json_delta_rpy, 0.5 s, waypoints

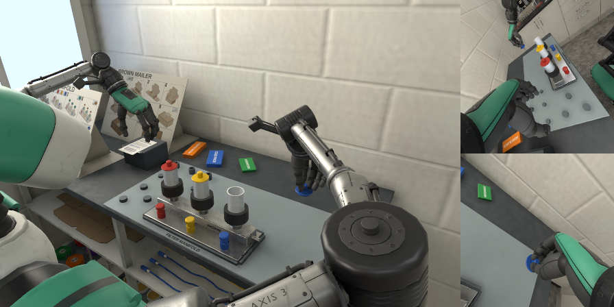R 627 -174 139, 0 0 -100, 100 3 0, 5, tips 15 37 124, 21 55 125, 4 58 125, -13 51 121, -28 54 110. L 530 316 187, 1 1 -100, -20 98 0, 70, tips 15 -4 125, 21 -89 125, 4 -90 126, -13 -90 122, -27 -90 109. Base. Camera -6 -434 564, 71 54 -45, 59 -80 -2

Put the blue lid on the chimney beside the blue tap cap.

{"right": {"position": {"x": -90.8, "y": 78.9, "z": 45.7}, "rotation": {"roll": 0.0, "pitch": 0.3, "yaw": 0.1}, "grip": 0.00, "thumb": {"thumb_x": 1.1, "thumb_y": 10.1, "thumb_z": -3.2}, "index": {"index_x": -0.7, "index_y": -5.9, "index_z": -2.1}, "middle": {"middle_x": 0.4, "middle_y": -3.7, "middle_z": -1.6}, "ring": {"ring_x": 0.0, "ring_y": -0.1, "ring_z": 0.0}, "little": {"little_x": 0.2, "little_y": 0.1, "little_z": 0.0}}, "left": {"position": {"x": -0.1, "y": 0.1, "z": 0.0}, "thumb": {"thumb_x": 0.3, "thumb_y": -0.6, "thumb_z": 0.0}, "index": {"index_x": -0.1, "index_y": -0.7, "index_z": 0.0}, "middle": {"middle_x": 0.0, "middle_y": -0.2, "middle_z": 0.0}, "ring": {"ring_x": -0.1, "ring_y": -0.6, "ring_z": -0.2}, "little": {"little_x": -0.1, "little_y": -1.0, "little_z": 0.0}}}
